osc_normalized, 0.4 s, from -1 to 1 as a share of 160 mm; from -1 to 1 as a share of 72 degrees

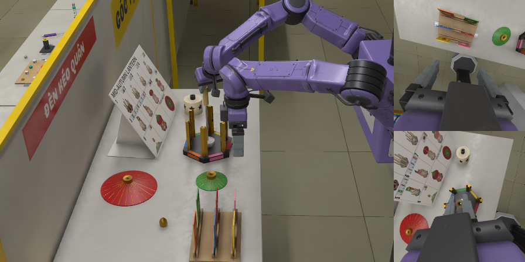R 623 -272 257, 21 -55 -81, -93 -36 0, 18. L 527 181 327, 0 0 -100, 0 -100 0, 94. Base. Camera 573 1544 1239, 4 -84 -54, -100 -2 -5

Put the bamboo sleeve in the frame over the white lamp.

[0.001, -0.005, -0.387, 0.000, 0.000, 0.000, 0.75, 0.000, 0.000, 0.000, 0.000, 0.000, 0.000, -1.00, 0.000, 0.000, 0.000]
